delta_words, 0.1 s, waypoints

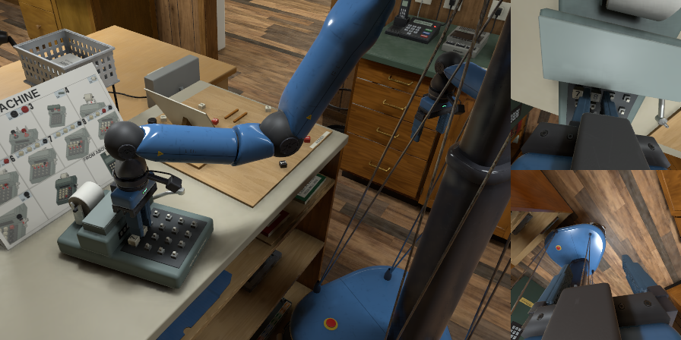R 551 761 1170, 0 100 0, 88 0 47, 94. L -232 715 704, 0 100 0, 33 0 95, 22. Base. Camera 1636, 2 62 79, 100 -3 0

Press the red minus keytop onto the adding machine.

R away 1 tipaway 0 L right 9 up 23 away 12 tipaway 0 open 12 B500500500
